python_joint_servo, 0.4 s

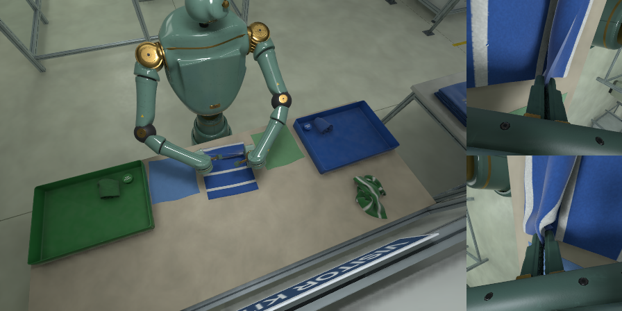R joints 55 27 -78 79 127 -120 -11, 344 -140 51, -58 6 -81, 80 23 -56, 4. L joints 72 10 -103 55 141 -110 -15, 397 96 57, -59 3 -80, -80 7 59, 3. Torso joints 401. Base. Camera 878 -188 1094, -42 18 -89, 33 94 4
right.servo_j([0.954, 0.463, -1.358, 1.372, 2.223, -2.093, -0.189])
right.gripper.move(0.004)
left.servo_j([1.251, 0.174, -1.794, 0.963, 2.469, -1.927, -0.257])
left.gripper.move(0.003)
torso.move(0.401)
base.move(0.000, 0.000, 0.000)

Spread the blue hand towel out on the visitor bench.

right.servo_j([0.953, 0.394, -1.349, 1.203, 2.243, -2.134, -0.302])
left.servo_j([1.191, 0.018, -1.774, 0.596, 2.504, -2.031, -0.397])
